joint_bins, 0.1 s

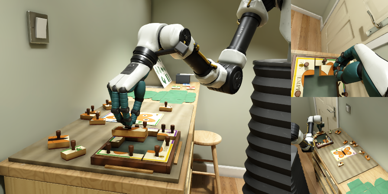R joints 27 5 92 5 -82 0, 571 -262 110, -1 0 -100, 100 0 -1, 3, tips 15 36 124, 24 55 125, 6 53 126, -10 43 56, -22 41 51. Torso joints 436. Base. Camera 970 163 277, -72 -67 -19, -68 73 1

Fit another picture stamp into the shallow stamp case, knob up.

127 127 124 126 132 126 0 128 128 128 128 128 128 128 128 128 128 128 128 128 128 128 128 128 128 128
